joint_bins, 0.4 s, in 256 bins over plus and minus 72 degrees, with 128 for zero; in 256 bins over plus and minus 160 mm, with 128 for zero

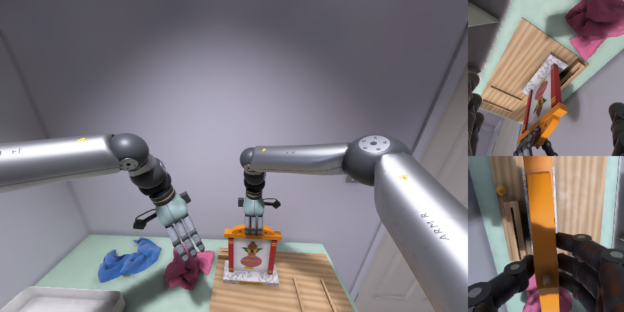R joints 116 18 -124 79 -72 31 -20, 606 -148 294, -5 0 -100, -98 19 5, 14, tips 0 -16 144, 23 16 146, 0 16 146, -23 16 146. L joints 123 34 -107 107 -65 25 7, 532 82 386, 10 -28 -96, 95 33 0, 126, tips 0 76 145, 23 -74 147, 0 -74 147, -23 -74 147. Torso joints 776. Base. Camera 149 -12 782, 92 -12 -36, -13 -99 0

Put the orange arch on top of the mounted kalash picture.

126 128 128 128 129 127 128 0 128 128 128 128 128 128 128 128 128 128 128 128 128 128 128 128 128 128 128 255 128 128 128 128 128 128 128 128 128 128 128 128 128 128 128 128
